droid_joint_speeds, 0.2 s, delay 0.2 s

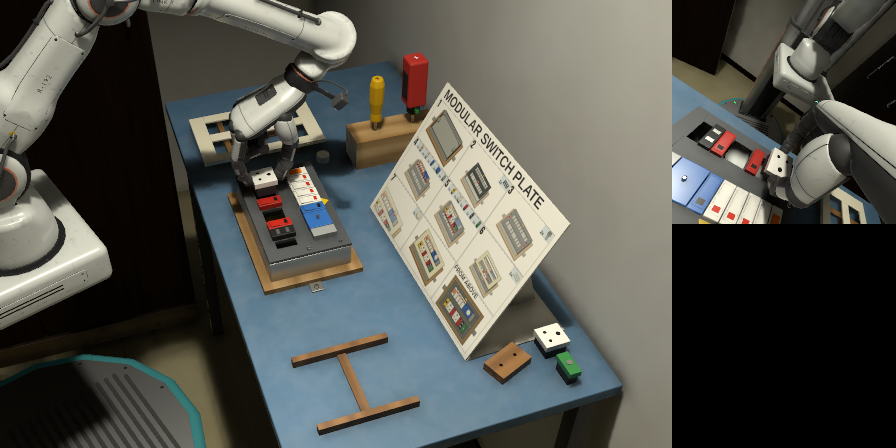R joints 14 35 87 -38 120 144, 506 -119 114, -4 1 -100, -94 33 4, 23, tips 21 35 176, 22 96 178, 9 63 89, -14 60 80, -31 59 72. Torso joints 496. Base. Camera -160 -1231 1155, 45 59 -67, 79 -61 -1

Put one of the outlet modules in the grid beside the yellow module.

[0.01, 0.02, 0.00, 0.01, -0.03, 0.01, 0.95, 0.000, 0.000, 0.000, 0.000, 0.000, 0.000, 0.000, 0.000, 0.000, 0.000, 0.000, 0.000, 0.000, 0.000, 0.000, 0.000, 0.000, 0.000, 0.00]
